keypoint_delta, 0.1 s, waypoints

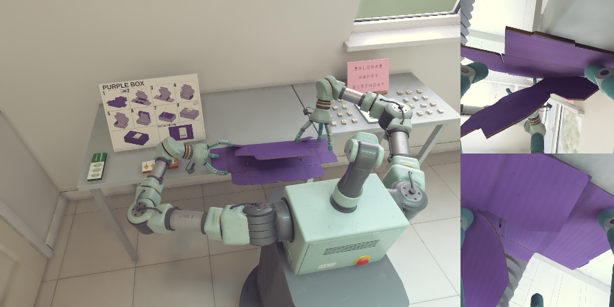R 360 870 909, -12 88 -46, 99 12 -3, 142, tips 0 -83 146, 68 40 148, -71 41 147. L -44 873 824, 85 47 24, -50 55 67, 116, tips 0 65 147, 58 -33 147, -58 -33 146. Base. Camera 1724, -1 72 70, 100 2 0

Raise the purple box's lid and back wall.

R512505508481480508465503477t500508503i500498500m500500500 L498504502491512504506496493t500518496i501500500m500500500 B500499500
